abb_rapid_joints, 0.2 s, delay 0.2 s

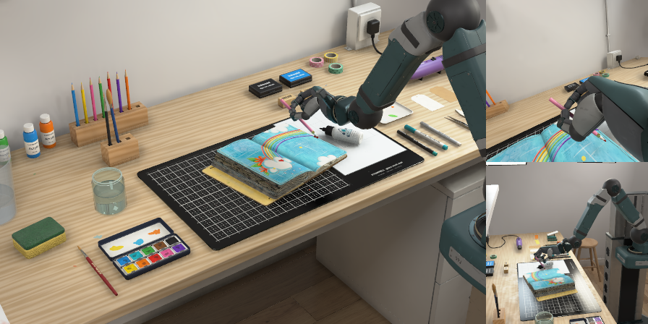R joints 88 29 123 -41 63, 123 -615 862, 56 -63 -54, -68 -72 13, 0, tips 18 37 106, 19 54 108, 6 45 63. Torso joints 478. Camera 1158 752 1832, -46 -70 -55, -83 56 -2
MoveAbsJ [87.6,28.9,122.6,-41.1,62.7], vmax, fine, tool0;
g_MoveTo 0.0;
Set_thumb [18.3,36.7,106.1];
Set_index [18.8,53.8,108.0];
Set_middle [6.3,44.7,63.0];
Set_torso [478.0];

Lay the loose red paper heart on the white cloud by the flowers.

MoveAbsJ [87.2,28.5,124.1,-44.6,65.8], vmax, fine, tool0;
Set_thumb [19.3,49.7,100.1];
Set_index [22.8,37.8,95.0];
